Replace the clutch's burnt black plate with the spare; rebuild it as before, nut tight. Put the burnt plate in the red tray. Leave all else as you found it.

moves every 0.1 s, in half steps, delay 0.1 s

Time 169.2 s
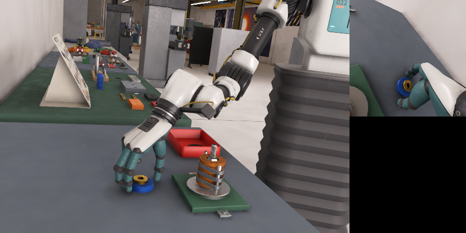C515 R497582413500600500426500433068t515505624i524588625m507588626r490540566l479539559e556534499

hold
Rt500505500i500495500m499495500
hold
Ri500495500m500495500
Rt500504500i500495500m500495500
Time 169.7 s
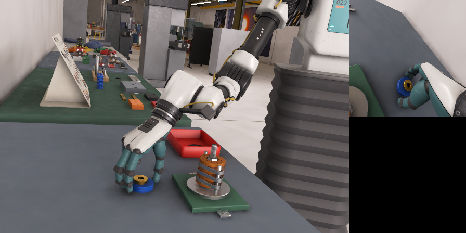C515 R497583413500600500426500433060t515509624i524584625m506584626r490540566l479539559e557534499

Rt500504500i500495500m500495500
Rt499504500i500495500m500494500
Rt499504500i500495500m500494500
Rt500504500i500495500m500500499
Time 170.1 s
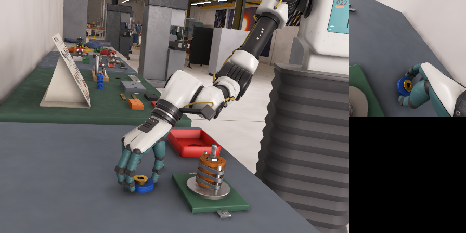C515 R497583413500600500426500433050t515513625i524578625m506578626r490540566l479539559e557534499

Rt500499500i499500500m500499499
Rt501507500i499498500m500496499r500500499l500500499
Rt501514498i499494499m500492498r500500497l500500498
Rt501520497i499491499m500490498l501500497
